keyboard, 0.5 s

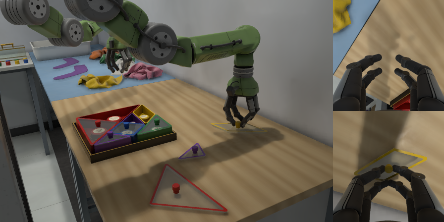R 221 393 892, 0 100 0, -79 0 61, 12, tips 18 -13 147, 18 15 147, -18 5 143, -18 -6 143. L -230 309 1349, 0 100 0, 91 0 -40, 30, tips 18 23 146, 18 -23 146, -18 -23 147, -18 23 147. Base. Camera 444, -2 36 93, 100 5 0

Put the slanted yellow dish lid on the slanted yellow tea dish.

R> r61 x12
